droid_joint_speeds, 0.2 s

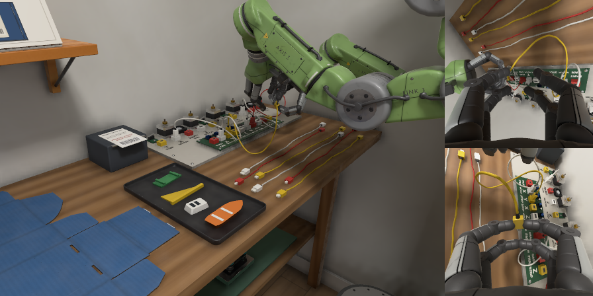R joints -2 -37 72 76 67 -100 34, 501 -39 100, 39 60 -70, 90 -9 42, 10, tips 18 -13 130, 18 14 130, -18 5 130, -18 -6 130. L joints -2 -29 87 64 86 -138 -40, 476 55 163, 14 -52 -84, 36 82 -45, 38, tips 18 31 147, 18 -23 147, -18 -21 147, -18 18 146. Torso joints 646. Base. Camera -28 831 416, 60 -69 -41, -75 -66 1

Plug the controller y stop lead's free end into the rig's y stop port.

[-0.17, 0.08, -0.46, 0.02, 0.19, 0.89, -0.60, 1.00, 0.000, 0.000, 0.000, 0.000, 0.000, 0.000, 0.000, 0.000, 0.000, 0.000, 0.000, 0.000, -0.05, 0.00, -0.13, 0.08, -0.12, 0.13, -0.09, 0.70, 0.000, 0.000, 0.000, 0.000, 0.000, 0.000, 0.000, 0.000, 0.000, 0.000, 0.000, 0.000, 0.000, 0.000, 0.000, 0.00]
